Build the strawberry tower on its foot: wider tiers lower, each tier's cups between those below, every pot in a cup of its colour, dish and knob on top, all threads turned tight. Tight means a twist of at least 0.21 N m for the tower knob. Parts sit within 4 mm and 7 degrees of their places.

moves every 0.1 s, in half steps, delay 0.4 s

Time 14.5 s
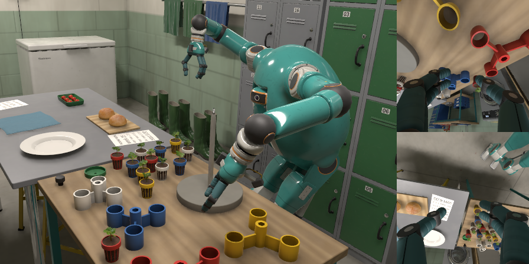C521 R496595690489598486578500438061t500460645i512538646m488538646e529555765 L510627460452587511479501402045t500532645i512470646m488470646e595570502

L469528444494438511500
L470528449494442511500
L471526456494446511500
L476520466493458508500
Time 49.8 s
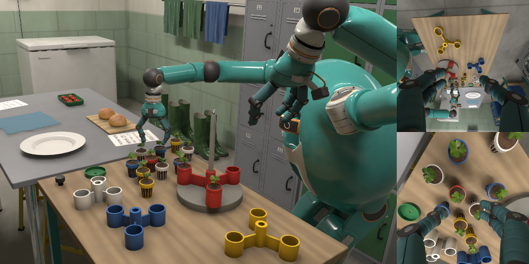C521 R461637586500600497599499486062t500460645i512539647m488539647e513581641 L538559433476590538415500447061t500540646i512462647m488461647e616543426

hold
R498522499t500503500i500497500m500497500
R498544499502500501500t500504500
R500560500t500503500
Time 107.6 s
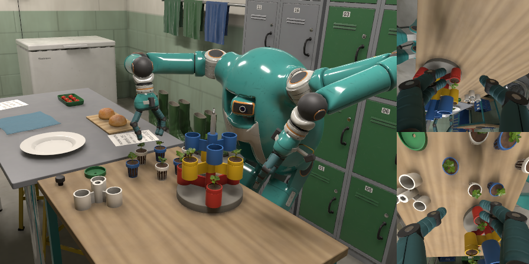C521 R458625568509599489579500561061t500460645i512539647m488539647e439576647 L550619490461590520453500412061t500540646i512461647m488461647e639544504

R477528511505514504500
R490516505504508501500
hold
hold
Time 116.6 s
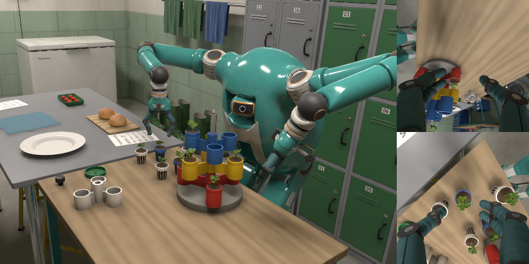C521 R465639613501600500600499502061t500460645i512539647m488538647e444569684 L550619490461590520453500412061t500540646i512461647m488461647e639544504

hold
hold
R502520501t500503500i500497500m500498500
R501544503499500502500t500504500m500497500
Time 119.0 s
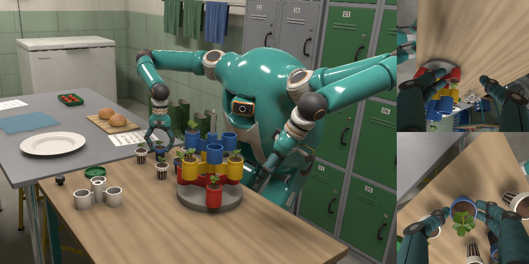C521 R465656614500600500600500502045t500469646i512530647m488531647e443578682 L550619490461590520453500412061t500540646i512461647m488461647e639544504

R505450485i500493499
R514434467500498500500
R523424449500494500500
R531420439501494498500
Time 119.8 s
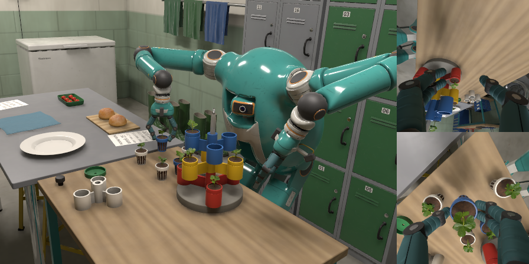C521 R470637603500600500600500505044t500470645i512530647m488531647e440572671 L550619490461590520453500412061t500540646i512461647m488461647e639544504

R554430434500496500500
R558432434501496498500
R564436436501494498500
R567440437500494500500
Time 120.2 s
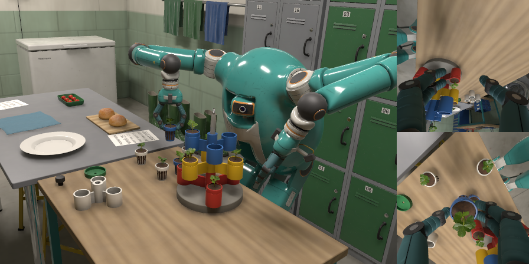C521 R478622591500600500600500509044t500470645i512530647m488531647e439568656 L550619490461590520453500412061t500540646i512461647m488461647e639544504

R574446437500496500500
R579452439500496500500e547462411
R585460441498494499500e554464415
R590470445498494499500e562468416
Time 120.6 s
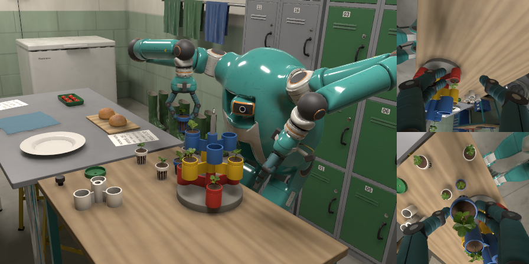C521 R491608576500600500599500513044t500470645i512530647m488531647e443560635 L550619490461590520453500412061t500540646i512461647m488461647e639544504

R590484450500496500500e562480422
R587494455500496500500e564486429
R574504465e553490447
R556516475499498497500
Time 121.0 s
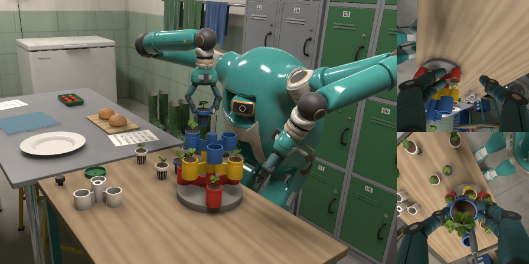C521 R509598563500600500599500516044t500470645i512530647m488531647e453552614 L550619490461590520453500412061t500540646i512461647m488461647e639544504

R533512486498498499500
R513504494
hold
hold
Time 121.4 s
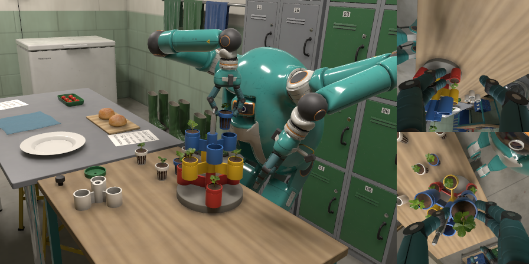C521 R526597554499600501598500519044t500470645i512530647m488531647e467549599 L550620490461590521453500412061t500540646i512461647m488461647e639544504

hold
hold
R497520501501500498500
R497540501
R498552499
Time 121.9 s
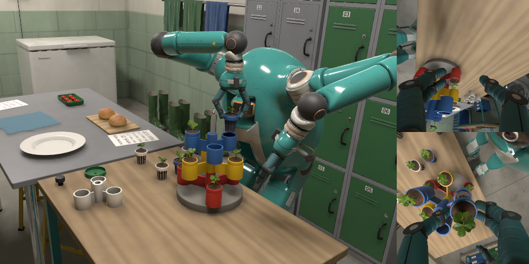C521 R529598553499600500598501519044t500470645i512530647m488531647e470549596 L550619490461590520453500412061t500540646i512461647m488461647e639544504

R500552500
R500546500
R500532500
R500516500
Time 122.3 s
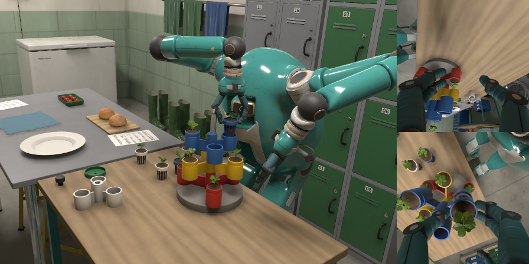C521 R529604553500600500598500519044t500470645i512530647m488531647e469552596 L550619490461590520453500412061t500540646i512461647m488461647e639544504

hold
R500500500
hold
Rt500507499i500494499m500494499
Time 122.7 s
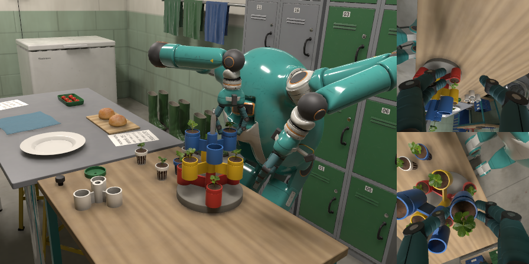C521 R529613553500600500598500519044t500470645i512530647m488531647e468558595 L550619490461590520453500412061t500540646i512461647m488461647e639544504

Rt500502500i500498500m500498500
Rt500499500i500501500m500501500
Rt500498500i500502500m500502500
R500496500t500497500i500504500m500504500
R500480500t500496500i500504500m500504500
R498462506t500493500i500507500m500506500
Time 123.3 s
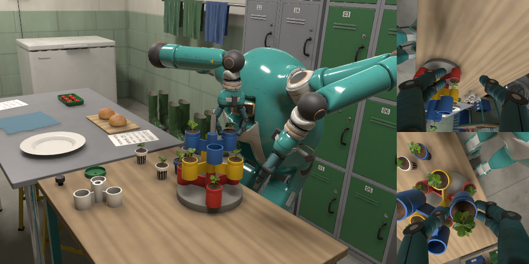C521 R529613553500600500598500519044t500469646i512530647m488531647e468558595 L550619490461590520453500412061t500540646i512461647m488461647e639544504

R488452528e486470522
R475452552e468468542
R457476572e449486558
R442504579e438504571
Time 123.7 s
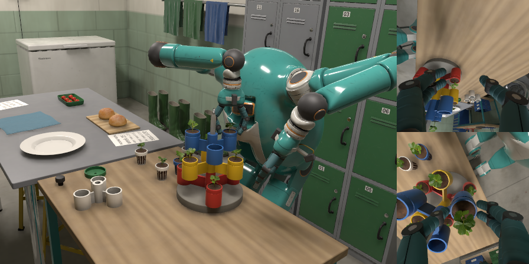C521 R529610553500600500598500519053t500465646i512534647m488535647e468556595 L550619490461590520453500412061t500540646i512461647m488461647e639544504

R432532571
R430550560
R429566549
R429572538
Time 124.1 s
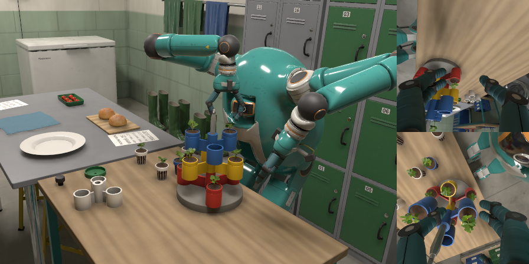C521 R524603563500600500598500519061t500460646i512539647m488538647e461552603 L550619490461590520453500412061t500540646i512461647m488461647e639544504

R428578529
R430580524499500502500
R438578518
R446570514
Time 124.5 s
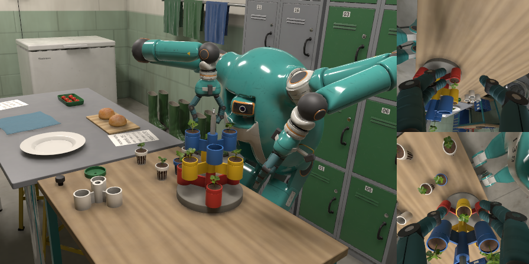C521 R509613577501600500598499519061t500460646i512539647m488538647e448560620 L550619490461590520453500412061t500540646i512461647m488461647e639544504

R456556510
R470540506e495514526
R486520503
R496506501
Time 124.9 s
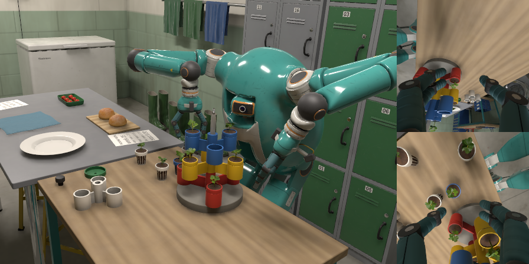C521 R494630583500600500598500520061t500460646i512539647m488538647e441572635 L550619490461590520453500412061t500540646i512461647m488461647e639544504

hold
R500500500
hold
hold
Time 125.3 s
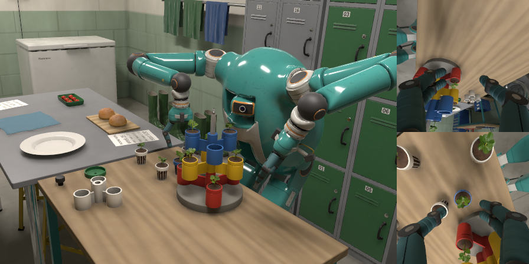C521 R487639584500600500598500520061t500460646i512539647m488538647e440576641 L550619490461590520453500412061t500540646i512461647m488461647e639544504

hold
R500520500t500502500i500498500m500498500
R499542502t500506499i500496499m500496499
R501558503t500502500i500499500m500499500
R500562500t500505499i500496499m500496499
R500554500t500499500i500499500m500500501
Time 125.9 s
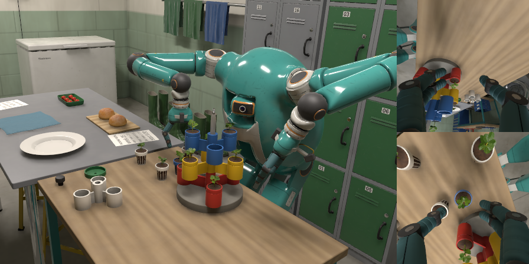C521 R487639584500600500598500520061t500460646i512539647m488538647e440576642 L550619490461590520453500412061t500540646i512461647m488461647e639544504

R500540500m500500501
R500520500m500501500
R500506500i500501500
hold
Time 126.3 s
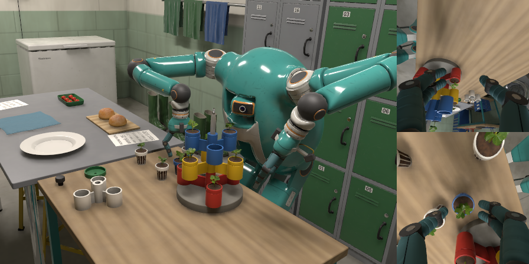C521 R487650584500600500598500520055t500464645i512536646m488536646e440583642 L550619490461590520453500412061t500540646i512461647m488461647e639544504

hold
Rt500504500i500496500m500496500
Rt500505500i500495500m500495500
Rt500505500m500495500
Rt500505500i500495500m500495500
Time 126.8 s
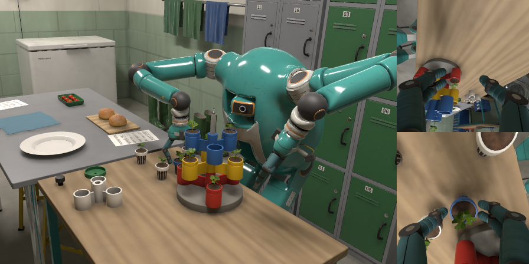C521 R487656584500600500598500520056t500463645i512536646m488536646e441586642 L550619490461590520453500412061t500540646i512461647m488461647e639544504

Rt500505500i500495500m500495500
Rt500499500m500501500
Rt500503500i500499500m500498500
Rt500507498i500497499m500495499
R500498500t500511498i500495499m500493499
R500482500t500509498i500494499
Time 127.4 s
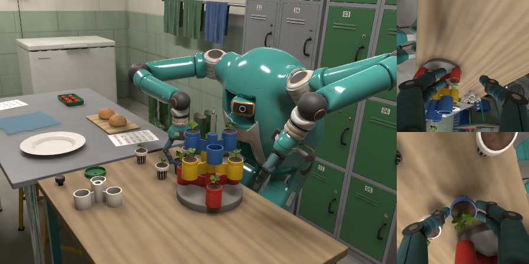C521 R487656584500600500598500520045t500468646i512530647m488531647e441586642 L550619490461590520453500412061t500540646i512461647m488461647e639544504

R500460500t500509498i500493499m500492499
R499436497500496500500m500492498
R494420494502492501500
R489406483500492500500
R484402473500492500500e502436488
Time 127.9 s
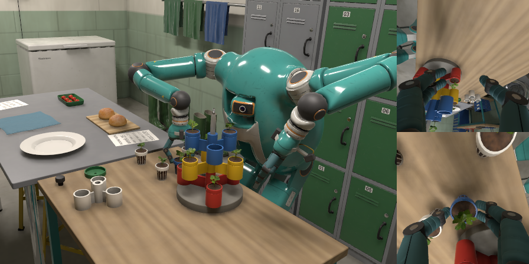C521 R487653584500600500598500520044t500470645i512530647m488531647e440584642 L550619490461590520453500412061t500540646i512461647m488461647e639544504

R478404462500490500500
R473408450500490500500
R471416440502492501500
R472426430502492501500
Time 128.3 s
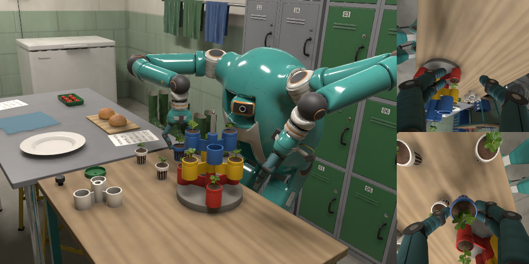C521 R485635582500600500597500524043t500470645i512530647m488530646e440572640 L550619490461590520453500412061t500540646i512461647m488461647e639544504

R475434421501490498500
R482440415500490500500
R492448410500492500500
R504454406499492502500
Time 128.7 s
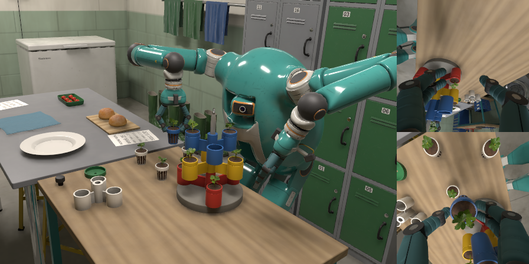C521 R480617572500600500595500530043t500470645i512530647m488530646e442564635 L550619490461590520453500412061t500540646i512461647m488461647e639544504

R525460407497490501500e553474417
R545466412497490501500e562474418
R564474423500492500500e565480426
R581482436500492500500e568482431
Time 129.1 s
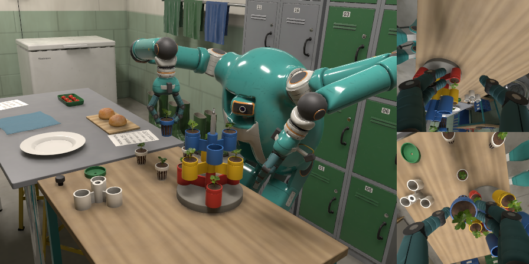C521 R476604553501600501593499537043t500470645i512530647m488530646e448559620 L550619490461590520453500412061t500540646i512461647m488461647e639544504

R592490450499492502500
R598494463497492501500
R594504475498492499500
R585512484498492499500
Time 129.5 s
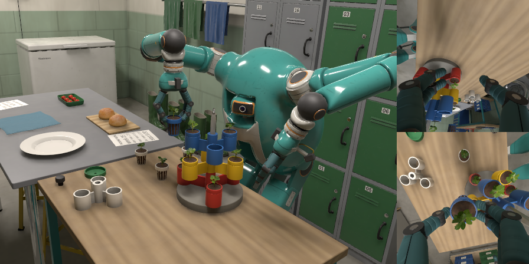C521 R485596534500600501590499543043t500470645i512530647m488530646e461554602 L550619490461590520453500412061t500540646i512461647m488461647e639544504

R565518492500494500500
R546516497500496500500
R524510498
hold
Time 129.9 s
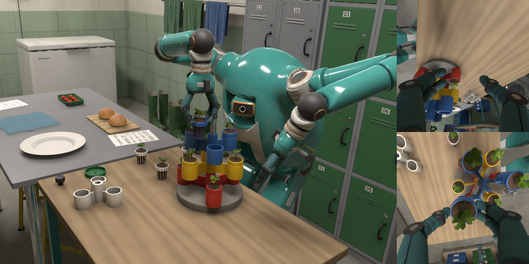C521 R505595525500600500587500549043t500470645i512530647m488530646e475552591 L550619490461590520453500412061t500540646i512461647m488461647e639544504

hold
hold
hold
R497520501
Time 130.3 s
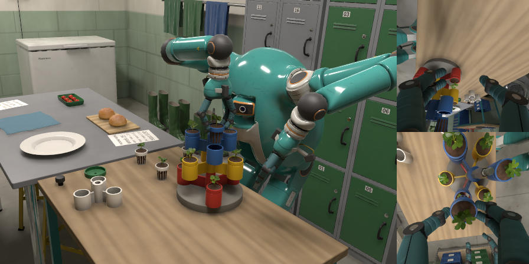C521 R516598524499600500585500552043t500470645i512530647m488530646e480553587 L550619490461590520453500412061t500540646i512461647m488461647e639544504

R497538501e491514501
R497550501e492520497
R498550499e492526499
R500546500e495524496
R500534500
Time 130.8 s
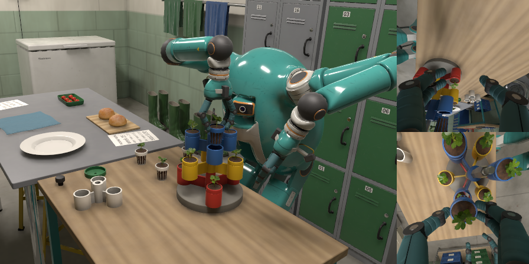C521 R516600524500600500585500552043t500470645i512530647m488530646e479554587 L550619490461590520453500412061t500540646i512461647m488461647e639544504

R500518500
hold
hold
hold
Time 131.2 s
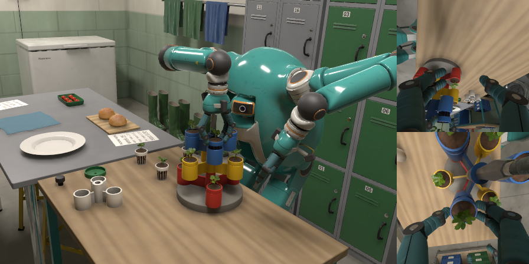C521 R515611524500600500585500552043t500470645i512530647m488530646e478559587 L550619490461590520453500412061t500540646i512461647m488461647e639544504

Rt500505499i500496499m500496499
Rt500499500i500499500m500499500
Rt500498500i500502500m500501500
R500496500t500498500i500503500m500503500
R500482500t500497500i500504500m500504500
R498462499500502500500t500495500i500505500m500506500
R492440499497506497500m500504500
R481426500493508495500i500503500
